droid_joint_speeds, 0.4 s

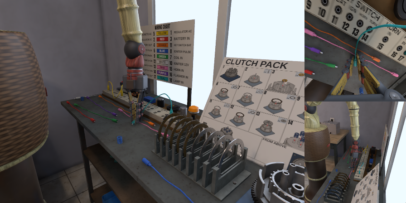R joints 9 51 26 96 -19 12 161, 502 -93 22, -8 -6 -99, 50 -87 1, 11. Torso joints 423. Camera 104 -704 330, 59 74 -31, 77 -63 -3

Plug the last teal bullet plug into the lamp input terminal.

[0.00, -0.06, -0.01, 0.05, 0.03, 0.02, -0.03, 1.00, 0.000]
